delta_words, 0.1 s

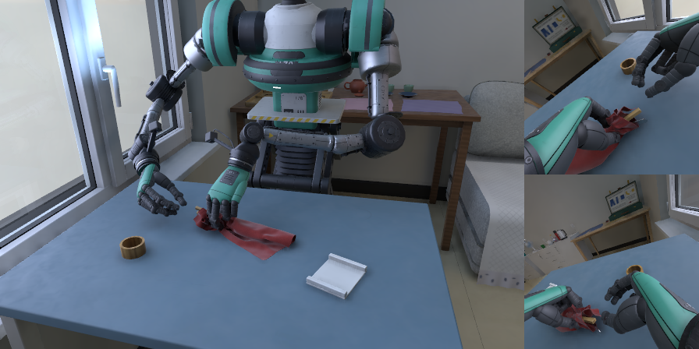R -217 421 828, 79 52 -33, -40 2 -91, 18, tips 15 30 125, 24 63 126, 6 63 125, -10 40 66, -21 39 59. L -115 459 808, -11 99 7, 45 -1 89, 2, tips 14 -37 126, 25 -54 127, 6 -53 127, -10 -43 56, -22 -41 51. Base. Camera 478, -1 39 92, 100 3 0

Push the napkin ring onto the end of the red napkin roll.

R right 3 down 5 away 8 tipnear 1 tipleft 1 close 8t500504500i500494500m500495500r500500499l500500499 L down 1 tipaway 0 close 2t501481494i497509497m499509496r500500500l501501500 B500500500
